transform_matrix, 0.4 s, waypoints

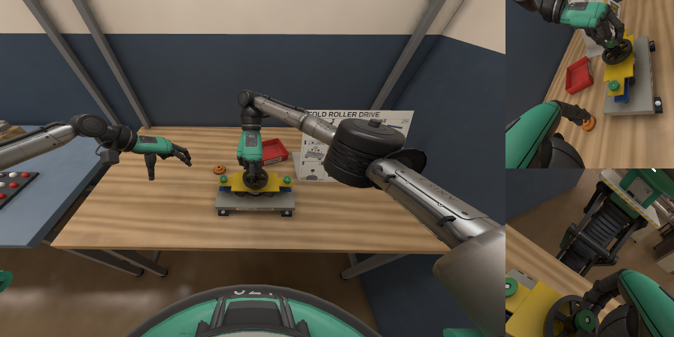R 465 -10 171, -1 -1 -100, -100 4 1, 20, tips 14 29 124, 25 63 125, 6 64 125, -10 43 56, -22 42 51. L 449 266 195, 0 0 -100, -56 83 0, 96, tips 15 12 123, 24 -105 124, 6 -106 125, -10 -40 66, -22 -39 60. Base. Head 0 47. Camera 91 0 604, 66 0 -75, 0 -100 0
right matrix: -0.037 -0.999 -0.007 0.465 -0.999 0.037 -0.011 -0.010 0.011 0.006 -1.000 0.171; gripper: 0.020; thumb: 0.014 0.029 0.124; index: 0.025 0.063 0.125; middle: 0.006 0.064 0.125; ring: -0.010 0.043 0.056; little: -0.022 0.042 0.051
left matrix: -0.828 -0.561 -0.004 0.449 -0.561 0.828 0.000 0.266 0.003 0.002 -1.000 0.195; gripper: 0.096; thumb: 0.015 0.012 0.123; index: 0.024 -0.105 0.124; middle: 0.006 -0.106 0.125; ring: -0.010 -0.040 0.066; little: -0.022 -0.039 0.060
base: 0.000 0.000 0.000
head: 0.001 0.821

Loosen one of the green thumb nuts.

right matrix: -0.185 -0.983 -0.008 0.465 -0.983 0.185 -0.011 -0.008 0.012 0.006 -1.000 0.182; gripper: 0.025; thumb: 0.014 0.025 0.124; index: 0.025 0.066 0.126; middle: 0.006 0.067 0.126; little: -0.021 0.041 0.051
left matrix: -0.828 -0.561 -0.004 0.449 -0.561 0.828 0.000 0.265 0.003 0.002 -1.000 0.195; index: 0.024 -0.106 0.124; middle: 0.005 -0.106 0.125
head: 0.001 0.819
